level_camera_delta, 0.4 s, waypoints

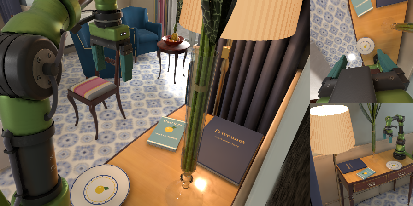R -110 247 529, 0 100 0, 79 0 -61, 94. Camera 626, 1 55 83, 100 -1 0

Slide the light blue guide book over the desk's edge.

R513520509498495495478
